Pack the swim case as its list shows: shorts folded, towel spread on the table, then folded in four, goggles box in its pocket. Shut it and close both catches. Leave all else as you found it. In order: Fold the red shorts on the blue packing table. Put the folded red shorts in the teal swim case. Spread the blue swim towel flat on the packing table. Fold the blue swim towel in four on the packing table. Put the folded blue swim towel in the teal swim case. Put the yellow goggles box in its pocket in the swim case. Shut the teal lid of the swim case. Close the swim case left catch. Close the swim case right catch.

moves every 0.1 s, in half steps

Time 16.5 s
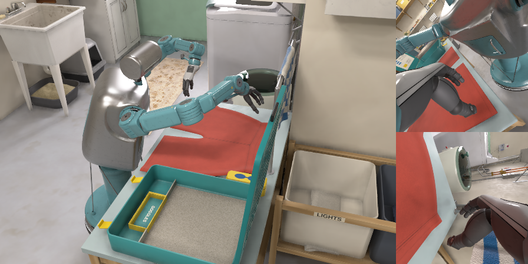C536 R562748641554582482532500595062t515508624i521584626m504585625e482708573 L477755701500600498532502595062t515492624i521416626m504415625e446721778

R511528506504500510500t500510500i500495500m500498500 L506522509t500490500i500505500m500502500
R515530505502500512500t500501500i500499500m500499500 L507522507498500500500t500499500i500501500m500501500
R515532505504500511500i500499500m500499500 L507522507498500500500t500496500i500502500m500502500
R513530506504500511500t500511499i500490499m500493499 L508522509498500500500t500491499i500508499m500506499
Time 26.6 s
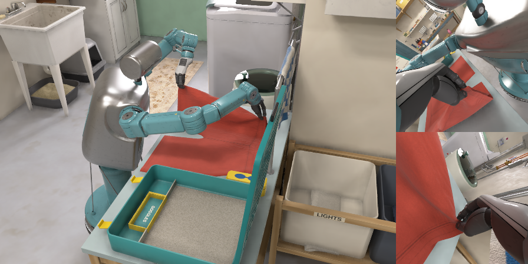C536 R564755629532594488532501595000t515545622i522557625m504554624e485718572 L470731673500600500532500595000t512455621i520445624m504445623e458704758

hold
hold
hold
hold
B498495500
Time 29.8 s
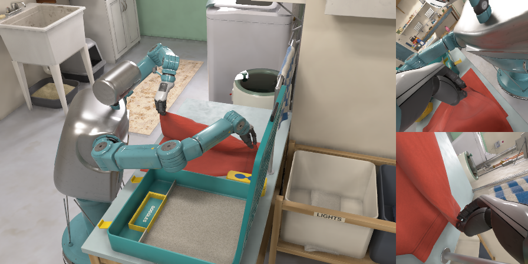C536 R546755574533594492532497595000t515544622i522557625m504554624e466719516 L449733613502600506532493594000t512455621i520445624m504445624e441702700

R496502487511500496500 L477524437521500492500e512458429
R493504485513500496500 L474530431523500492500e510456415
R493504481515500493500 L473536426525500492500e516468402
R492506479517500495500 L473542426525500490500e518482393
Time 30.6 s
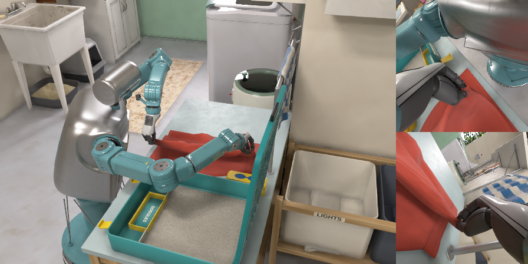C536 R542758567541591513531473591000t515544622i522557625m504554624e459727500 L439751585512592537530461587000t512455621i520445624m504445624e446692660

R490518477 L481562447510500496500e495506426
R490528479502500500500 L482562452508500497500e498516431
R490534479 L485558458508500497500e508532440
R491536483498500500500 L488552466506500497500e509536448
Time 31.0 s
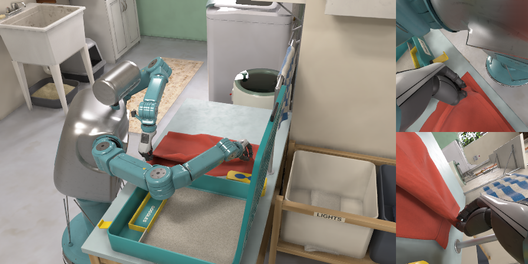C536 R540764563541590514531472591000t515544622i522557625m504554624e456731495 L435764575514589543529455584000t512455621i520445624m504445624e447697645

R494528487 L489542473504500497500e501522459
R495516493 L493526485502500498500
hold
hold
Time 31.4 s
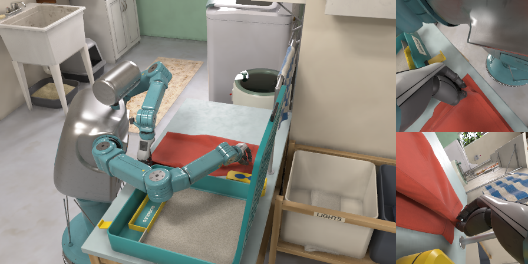C536 R540767561541590514531472591000t515544622i522557625m504554624e455733493 L434768573515588544528453584000t512455621i520445624m504445624e447699640

hold
hold
hold
R500500502
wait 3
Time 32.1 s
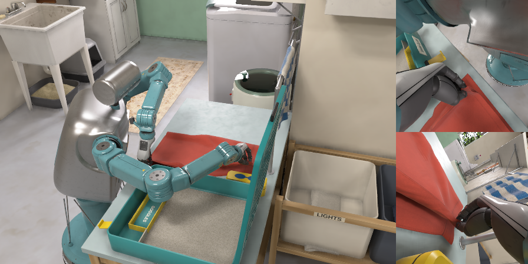C536 R540767561541590514531472591000t515544622i522557625m504554624e455733493 L434768573515588544528453584000t512455621i520445624m504445624e447699640

R500504500498500500500 L497504496498500502500
R500508500494500501500 L495506493494500503500
R500510498492500503500 L494510491490500504500
R498508498492500503500 L494510489490500504500
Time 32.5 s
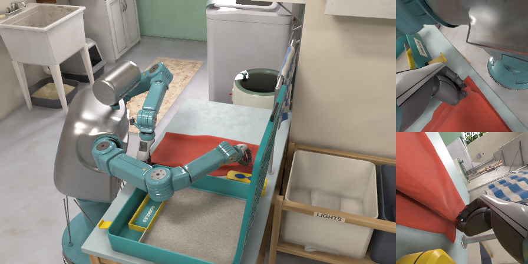C536 R539769561539591510532476592000t515544622i522557625m504554624e456732494 L433770571513591540529458586000t512455621i520445624m504445624e448701640

R498508498494500501500 L496510489490500504500
R498508498496500501500 L496508490492500503500t507475487
Rt501503499i498495498m500502500 L497504496494500501500t505485493i500512494m501504498
R500502500498500500500t500489502i499506500m500510501 Lt504505500i501497499m500493500
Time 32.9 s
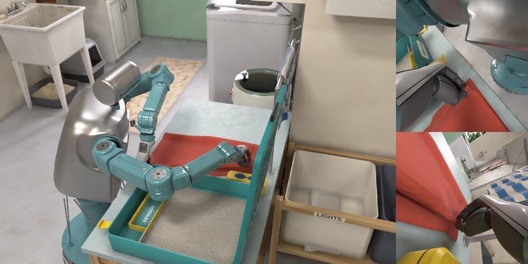C536 R539770561539592508532479592000t514544622i522557625m504556625e456732494 L433771569512593536530463588000t513455621i521445624m504444624e449702641

Rt500480502i499513500m500515501 Lt503520503i501486501m500486501
Rt501479502i500514500m500514500 Lt503523503i500484501m500486501
Ri500510500m500508500 Lt501520503i500486501
Rt500494500i500504500 Lt500509501i500495500
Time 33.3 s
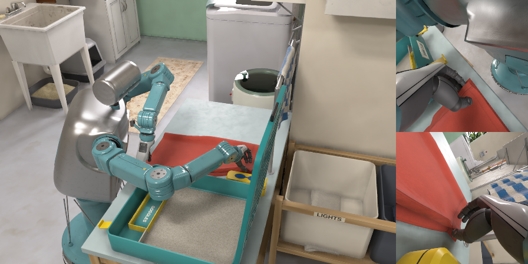C536 R539770561539592507532479593032t515523624i521571625m504570625e456732495 L433771569512593535530463588033t515477624i521429625m504430625e449702641

Rt500499500 Lt500502500m500499500
Lt500499500
Ri500499500
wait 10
R500484498496500503500t500494500i500506500m500506500 L499490496496500503500t500506500i500494500m500494500
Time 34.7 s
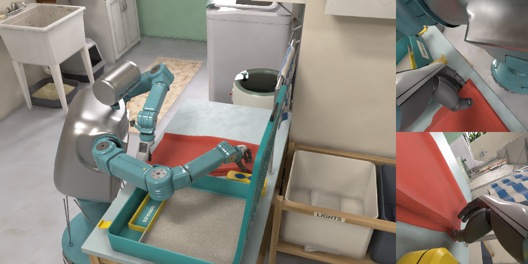C536 R539770561539592507532479593032t515523624i521570625m504570625e456732495 L433771569512593535530463588033t515477624i521429625m504429625e449702641

R499470496494500503500t500491500i500509500m500509500 L499476494490500504500t500509500i500491500m500491500
R498458498492500503500 L497466494487500504500
R496454499490502504500e504464511 L498460498485500505500m500496500
R496450503490508504500 L503454504483500505500e506494537
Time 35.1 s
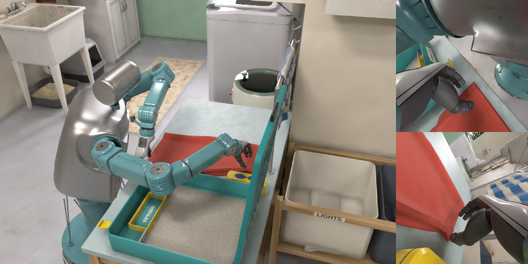C536 R539762560537593502533485593049t515515624i521579625m504579625e457727496 L432765568509596527531471591049t515485624i521421625m504421625e450702646

R495448507490514504500 L508452509481500507500e508496545
R493450509493516505500 L515454514481500507500e509498551
R494456511493516505500 L520454519483500507500e506496556
R494462511494514503500 L518460521485500505500e504498548
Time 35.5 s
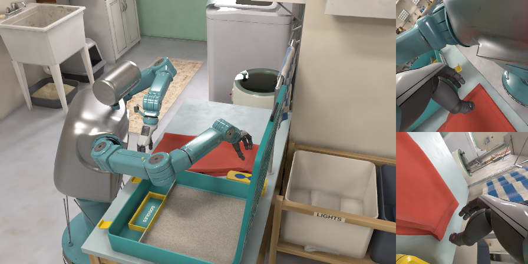C536 R537752561533594493543491590050t515514624i521579625m504579625e457718500 L435755570505599514532485594050t515486624i521421625m504421625e451701656

R493474509494510501500 L518468519489500504500e505504540
R495484507498506500500 L512482510
R498496502
hold
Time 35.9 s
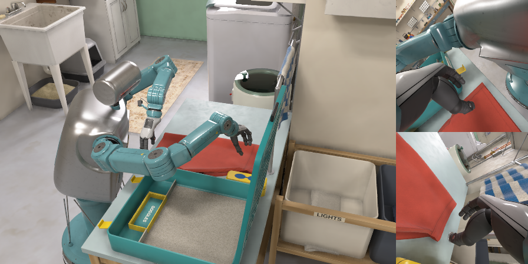C536 R536748563532594489547494588050t515514624i521579625m504579625e457715501 L437751573503600509532491594050t515486624i521421625m504421625e452701662

hold
hold
hold
R500500500502506502500t500498500i500502500m500502500 L515500507498494500500t500503500i500498500m500498500
R500502502505512503500i500503500 L531500513496486503500
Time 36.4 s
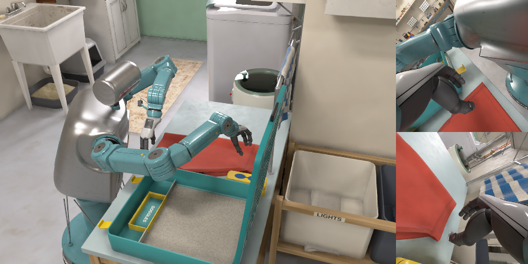C536 R536748562532594490549493587050t515514624i521579625m504580625e457715501 L438751573503600509531491595051t515486624i521420625m504420625e452701662

R501502504507516505500t500498500m500502500 L544502519497482505500m500498500
R500502502509518507500 L550502520497478505500
R500502500511520506500 L556502521497474505500e498500535
R500504500511522506500 L561500524497472505500
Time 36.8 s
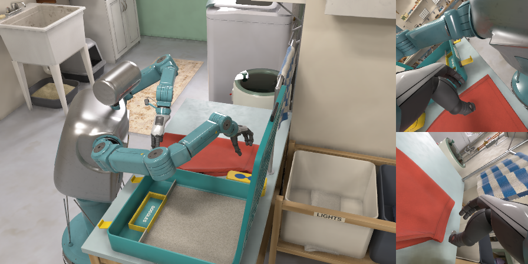C536 R536749563526596492560490579054t515512624i521582625m504581625e457715501 L448751577498600506516494599055t515488624i521419625m504419625e453703669

R500504502512524508500 L565500525495470505500
R502504502514526508500 L570502529495470505500
R500504502514528508500 L574502530495468505500e498508535
R500502500514530510500 L578502531495466507500e495502529
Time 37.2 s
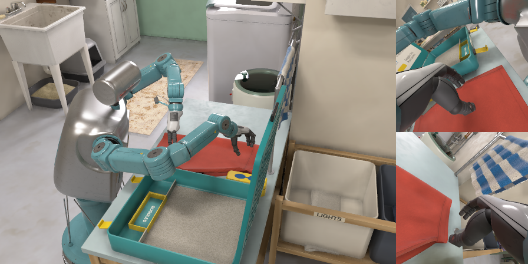C536 R536750563520598497574487566054t515512624i521582625m504581625e456714501 L463751583493600501493498600055t515488624i521419625m504419625e453705677

R500502502514530510500 L578502531495464507500e495502527
R500506502516530509500e499488504 L581502533495464507500
R500504502516530509500 L583502532495462505500
R498502500515530507500 L581502533495462505500
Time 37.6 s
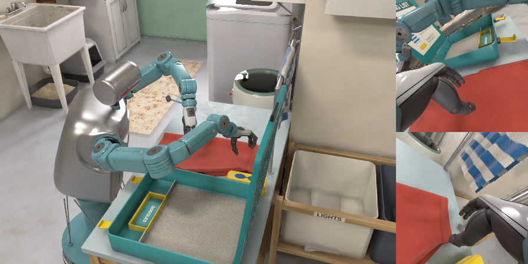C536 R536750564513599504588487546054t515512624i521582625m504581625e456712501 L480752589488599495467501594055t515488624i521419625m504419625e452706682

R500508500514530510500 L583504532495464507500
R502506500516530509500 L583504532495464507500
R500504502516530509500 L578502531495464505500
R498504502514530510500 L576502531495464505500e500500500
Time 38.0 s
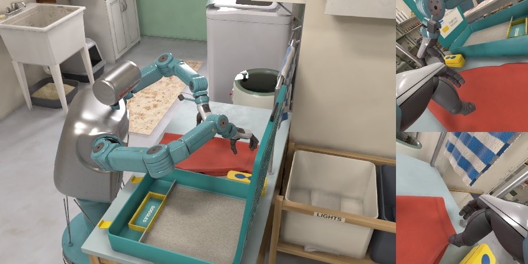C536 R536751565508599513596489524054t515512624i521582625m504581625e456712501 L497752596486598487443502582055t515488624i521419625m504419625e453709683

R498504502514528508500 L575502532495466505500
R500504500514528508500 L570500529497468505500
R500506498512526508500 L566504527497470505500
R500506500512524508500 L563502524497472505500
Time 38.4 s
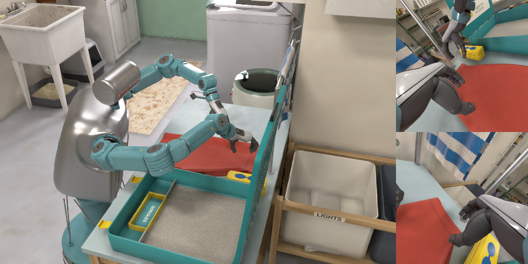C536 R535752565505598521600494503054t515512624i521582625m504581625e456711502 L512753602485597481425502567055t515488624i521419625m504419625e454710682

R498504502511520506500 L557502523497474505500
R498502502509518505500 L550502522496476503500
R498502500507516505500 L544502519496478503500e505500485
R500502500507514505500 L537500516498482502500
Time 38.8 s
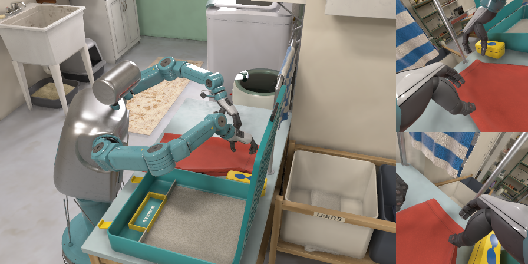C536 R535753565504596527599499489054t515512624i521582625m504581625e457711503 L523753606486596475415501552055t515488624i521419625m504419625e455711679

R500502500505508503500e498494502 L522500508
hold
L500500500500500500500
hold
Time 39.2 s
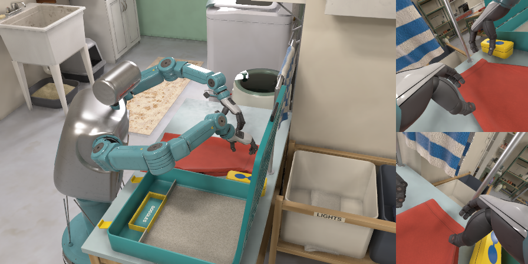C536 R535753566504596529599500485054t515512624i521582625m504581625e456711503 L526753608486596475413500549055t515488624i521419625m504419625e455712678

hold
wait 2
R500500502 L500500502 B500501499
R501500506 L499500504500498500500 B501502497
R502500510500498500500 L497500509 B501502495
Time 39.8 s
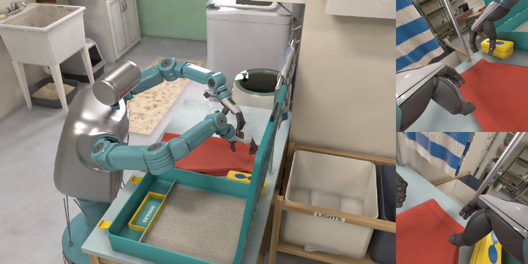C536 R535753566504596529599500485054t515512624i521582625m504581625e456711504 L526753608486596475413500549055t515488624i521419625m504419625e456711678

R502500512 L498500511500498500500 B501503493
R502500512500496500500 L498500513500496500500 B501504492
R503498516500496500500 L497500517500494500500 B502505490
R503500520500494500500 L497500519500494500500 B502506488
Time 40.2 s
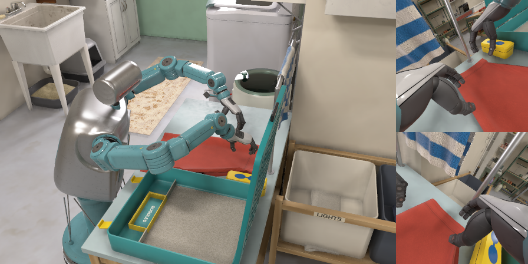C536 R535753566504596529599500485054t515512624i521582625m504581625e456711504 L526753608486596475412500548055t515488624i521419625m504419625e457711680

R504500524500494500500 L496500521500494500500 B502506486
R504500526500494500500 L494498523500494500500 B502507485
R505500528500494500500 L492500526500494500500 B503508483
R505500532500492500500 L493502530500492500500 B503508482
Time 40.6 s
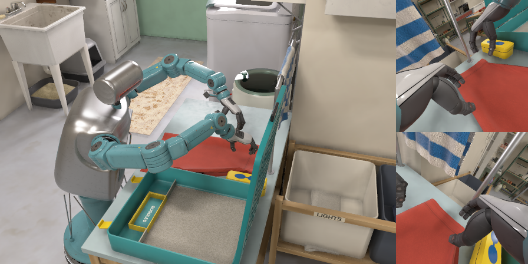C536 R535753566504596529599500485054t515512624i521582625m504581625e454711506 L526753608486596475413500548055t515488624i521419625m504419625e460709683

R506500534500492500500 L493502530500492500500 B503508481
R506500534500492500500 L493498530500492500500e484484525 B503509480
R506500535500492500500 L493498532500492500500 B503510479
R506500537500490500500e512494522 L492500534500490500500 B503510478
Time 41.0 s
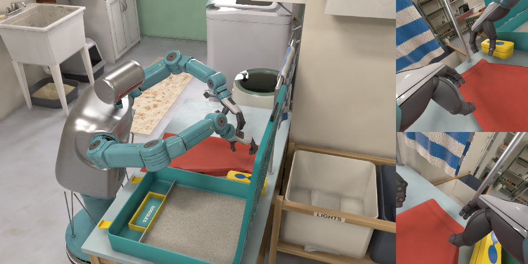C536 R535753566504596529599501485054t515512624i521582625m504581625e452711509 L526753607486596475413501549055t515488624i521419625m504419625e463706686

R506500537500490500500 L492502536500490500500 B504510477
R505500538500490500500 L490500534500490500500 B504511477
R507502539500490500500 L492502536500490502500 B504511477
R505500540502490498500 L492500538500490500500 B504511476
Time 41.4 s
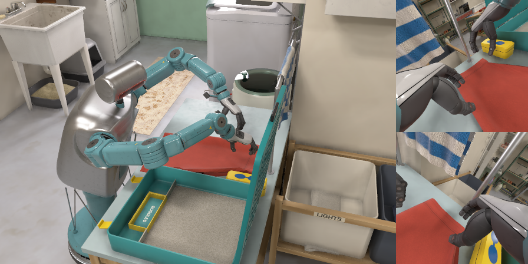C536 R535753566504596529599501485054t515512624i521582625m504581625e450711511 L526753608486596474412500548055t515488624i521419625m504419625e467704690

R505498538502490498500 L492498536500492500500 B504510476
R506500537500490500500 L490500534500492500500 B503510477
R507500539500490500500 L492500536500490500500 B503510477
R506500537500492500500 L492500536500490500500e482486525 B504510477
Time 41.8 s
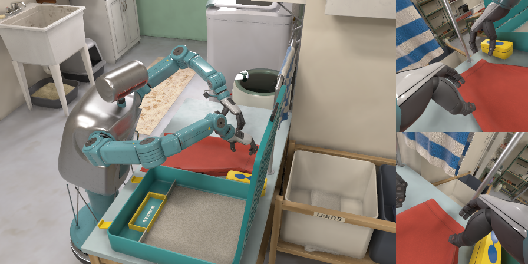C536 R535753565504596529599500485054t515512624i521582625m504581625e448712513 L525753607486596474413501549055t515488624i521419625m504419625e472702693

R506500535500492500500 L491500532500490500500e484488523 B504510478
R506500534500492500500 L491500530500492502500e486492523 B503510480
R504500534500492500500 L493500532500492500500e486492523 B503509481
R505500532500492500500 L493498530500492500500 B503509481
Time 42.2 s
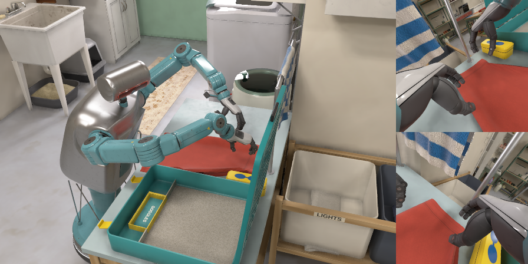C536 R535753566504596529599500484054t515512624i521582625m504581625e446712516 L526753608486596474413501549055t515488624i521419625m504419625e475700695

R505502528500492500500 L494500525500492500500 B503508482
R505500528500492500500 L494500525500494500500 B503507484
R504498524500494500500e509496517 L494500523500494500500 B502507485
R504500522500494500500e507494515 L495500519 B502506487
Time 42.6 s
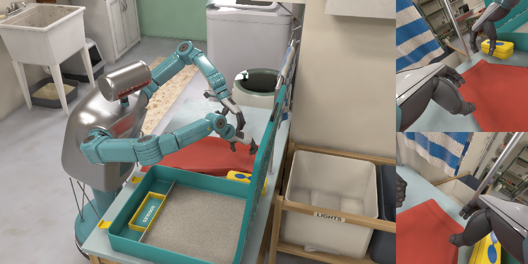C536 R535753565504596529599500485054t515512624i521582625m504581625e445713518 L526753607486596474413501549055t515488624i521419625m504419625e479699697

R503500520 L495500517502496500500 B502505489
R505500515500496500500 L498500514502496500500 B501504490
R502500514 L498502513500496502500 B501504492
R500498510500498500500 L497500509 B501503494
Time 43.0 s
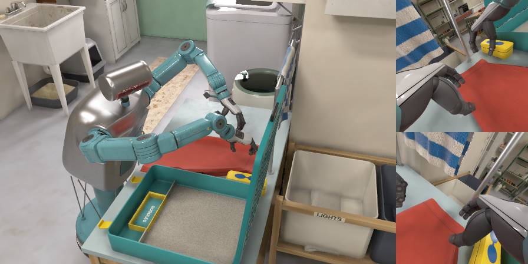C536 R535753565504596529599500485054t515512624i521582625m504581625e444712520 L526753607486596475413500549055t515488624i521419625m504419625e481699698

R501500506 L499500506500498500500 B501502496
R500500502
hold
hold
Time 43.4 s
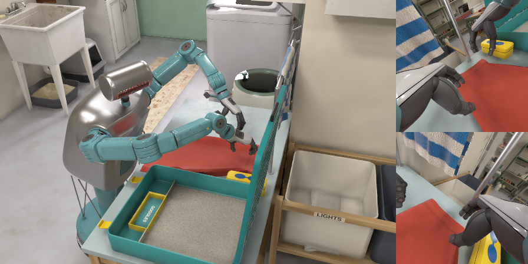C536 R535753565504596529599500484054t515512624i521582625m504581625e444712520 L526753607486596475413500549055t515488624i521419625m504419625e481699698

L500500500
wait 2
R506504499 L517500491e512512490
R513510496 L533502480e525526479
R521518494 L548508471e535536466
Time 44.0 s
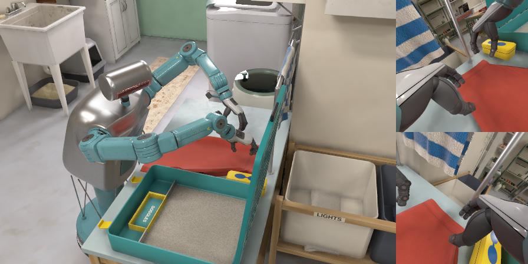C536 R536754565504596529599500484054t515512624i521582625m504581625e445713521 L529753605486596475413500549055t515488624i521419625m504419625e484701696

R523520494 L555512468e534536460
R521522494 L559514467e530530452
R521526494 L559520467e527526447
R519528495 L559524467e523524447
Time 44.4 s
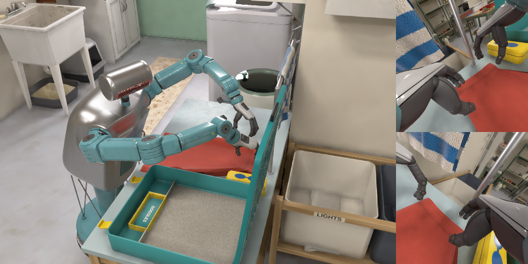C536 R541759564504596529599501484054t515512624i521582625m504581625e448717524 L541756599486596475413500549055t515488624i521419625m504419625e490708686

R517528493 L556528470
R515528493 L550530475
R511526496 L545536478
R508526499 L535538482
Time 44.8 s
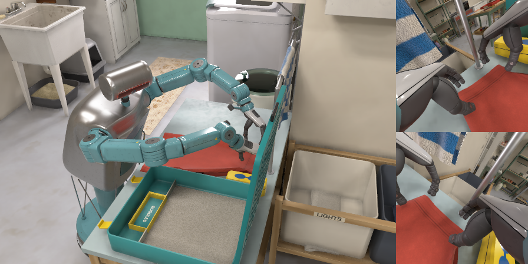C536 R544765563504596529599500484054t515512624i521582625m504581625e450721525 L552763593486596475413500549055t515488624i521419625m504419625e494715676

R506520499 L526532485
R504512497 L515518493
hold
R500500500
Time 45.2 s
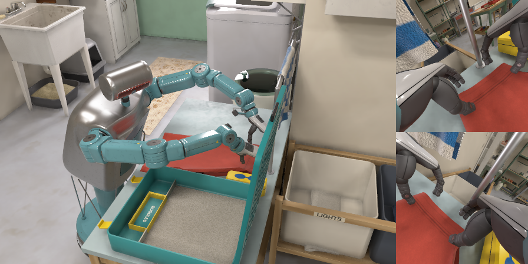C536 R545768562504596529599500484054t515512624i521582625m504581625e450723526 L556767591486596475413500549055t515488624i521419625m504419625e496719672

L500500502500500500500
hold
hold
R500504500 L500506500
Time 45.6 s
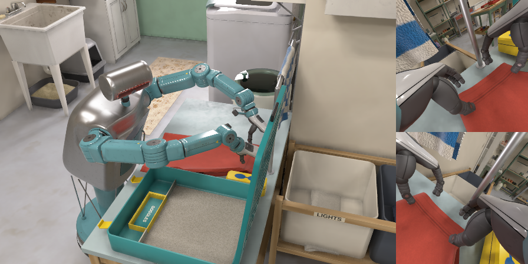C536 R545768562504596529599500484054t515512624i521582625m504581625e450723526 L556767591486596475413500549055t515488624i521419625m504419625e496719672

R498514500 L498514500
R496524501 L496524501
R496528501 L496528501
R496528501 L496528501
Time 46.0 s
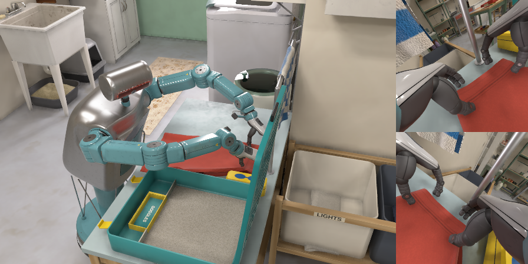C536 R544772563504596529599500484054t515512624i521582625m504581625e450724525 L555772592486596475413500549055t515488624i521419625m504419625e496720673

R496526501 L496526501
R496520501 L496520501
R498514502 L498514500
Rt500499500
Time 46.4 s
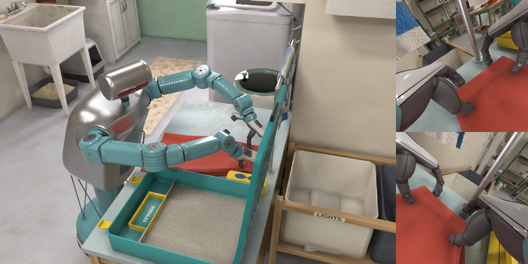C536 R544775563505596529599499484054t515513624i521582625m504582625e450726524 L555774592486596474413501549054t515487624i521419625m504418625e496722674

hold
Rm500500501 L500512500
R500510502
Rt500498500 L500510500t499502501m500499501
hold
hold
Lt499502500
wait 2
R498510502t500502500i500499500 L498510500t500499500i500502500m500501500
R496510503t500509500i500494500m500498500 L496510501t500492499i500505500m500503499
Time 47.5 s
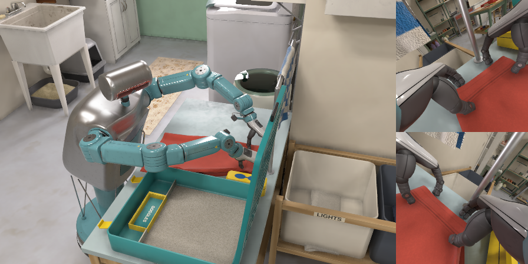C536 R544774563505596529599499484055t515512624i521582625m504582625e450726524 L555774592486596474413500549054t515487625i521419625m504418625e496722674

R494510503t501518498i500489499m500494499 L494510501t501483498i499511499m500506499
R494508503t502529494i499481497m500489498 Lt502472494i499518497m500511498
R496508503t502529492i499481496m500487498 L498508500t503465489i499523494m500514497
R498508500t502526491i499482495m500487498 L498508500t501473491i500518496m500513498
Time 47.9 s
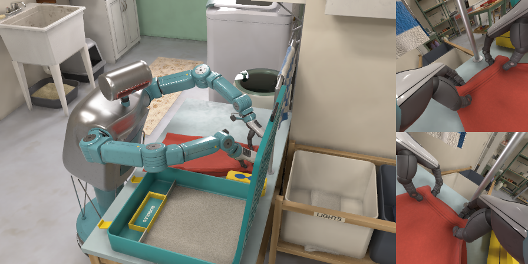C536 R543775563505596529599500484019t517536621i520565623m504574623e450726523 L554775592486596475413500549018t518464620i520436623m504427623e496721674

R496506501t501514495i500489497m500489499 L496506503t500486496i500510498m500510499
R494506501t499502501i500497500m500493500 L494504503t499499502i500503501m500505501
R494506501t499498502i500499501m500496501 L494506503t499503503i500502501
R494508503t499495503i500500501 L496508503t498506503i500501501m500503501
